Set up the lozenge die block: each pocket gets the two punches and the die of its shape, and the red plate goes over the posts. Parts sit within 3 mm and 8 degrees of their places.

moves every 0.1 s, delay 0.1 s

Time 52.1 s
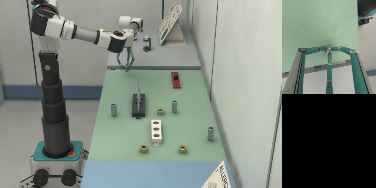C526 R477760874501600501427500568017t500482699i511508698m490508698e467687782

R484497428499486501500
R484497428499486501500i491487495m509485495
R484497428499486501500
R485497428499486501500i492487496m508485495
R486497428499486501500
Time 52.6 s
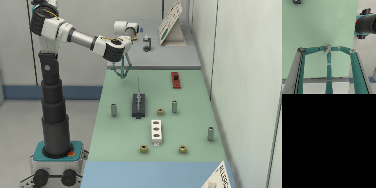C526 R472759848501600501416500554017t500481699i511507697m490507698e465687758

R488497429499486500500
R490497429499486500500t500519494i493487496m508485495
R493497428499485500500
R496497427499485501500
R501496427499486501500i494487496m507485496
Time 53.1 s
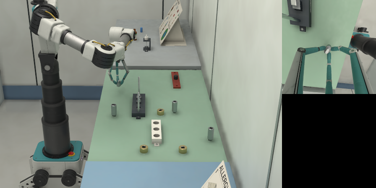C526 R467759815500600501406500535017t500480699i511507698m489506698e451682725

R505496428500486500500e455480442
R512496430500486500500i495486496m506485496e455479447
R519497432499486500500e458480455
R530497437499486500500
R540497442499487500500
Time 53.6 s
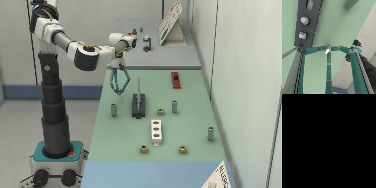C526 R470758789500600501402500517017t500480699i511506698m489506698e437676707

R547497449499488500500
R549498454499491500500
R545500461500494499500
R539502467500497499500
R529505476
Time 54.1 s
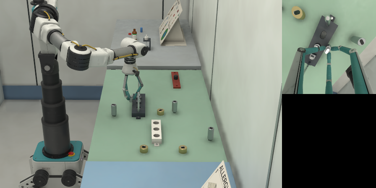C526 R489758767499600501400499502017t500480699i511506698m489506698e431673701

R519508484
R510508492
hold
R500502500
hold
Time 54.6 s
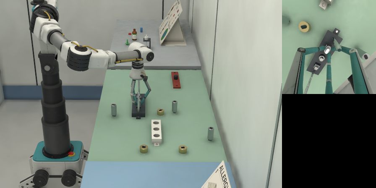C526 R496761761500600501400499501017t500480699i511506698m489506698e431673702

hold
hold
R499498501
Rt500520493
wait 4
R499498502
hold
hold
R498499502500500498500
